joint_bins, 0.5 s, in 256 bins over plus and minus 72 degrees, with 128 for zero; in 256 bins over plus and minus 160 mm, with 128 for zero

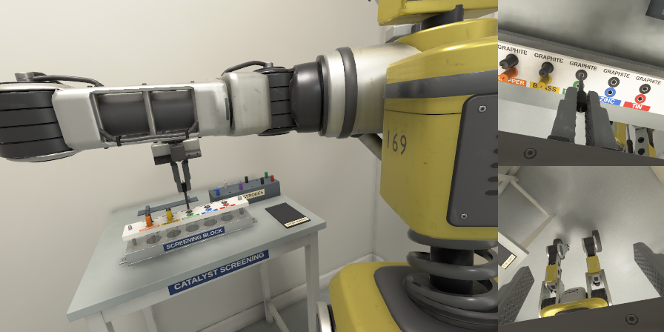R joints 137 33 -105 97 -51 97 -119, 384 -126 369, 0 0 -100, 0 -100 0, 110. L joints 87 123 -83 128 -86 92 37, 190 478 156, -1 0 -100, 53 -85 0, 11. Torso joints 439. Base. Camera -318 195 346, 94 19 -27, 17 -98 -11

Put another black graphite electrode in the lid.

128 128 128 128 128 128 128 255 126 128 123 128 125 122 128 18 128 128 128 128
